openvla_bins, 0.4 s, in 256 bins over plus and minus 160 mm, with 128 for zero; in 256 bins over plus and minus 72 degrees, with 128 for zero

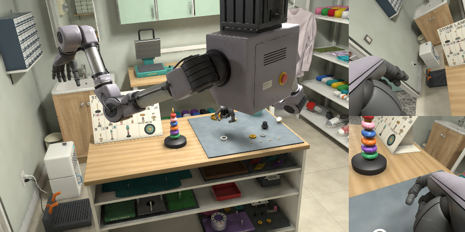R 291 36 1821, -12 99 10, -76 -16 63, 30, tips 15 15 109, 24 78 110, 5 43 74, -11 40 66, -27 38 60. L -425 -147 1311, 8 91 41, 64 27 -72, 96, tips 15 12 123, 26 -105 124, 5 -106 125, -16 -106 122, -40 -102 103. Base. Camera 901, -8 -91 -41

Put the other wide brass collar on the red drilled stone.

213 146 131 129 141 134 81 128 128 128 128 128 128 128 128 128 128 128 128 128 128 128 128 128 128 128 128 128 255 128 128 128 128 128 128 128 128 128 128 128 128 128 128 128 128 128 128
